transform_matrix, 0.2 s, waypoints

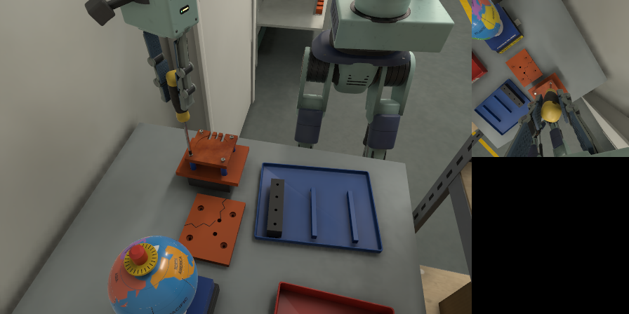R 482 -418 262, 1 -1 -100, -42 -91 0, 32. Base. Camera 902 -241 589, -65 -12 -75, -15 99 -3
matrix: 0.907 -0.420 0.006 0.482 -0.420 -0.907 -0.007 -0.418 0.008 0.004 -1.000 0.262; gripper: 0.032
base: 0.000 0.000 0.000

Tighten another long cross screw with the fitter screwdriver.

matrix: 0.624 -0.781 0.002 0.481 -0.781 -0.624 -0.009 -0.420 0.008 0.004 -1.000 0.260; gripper: 0.023
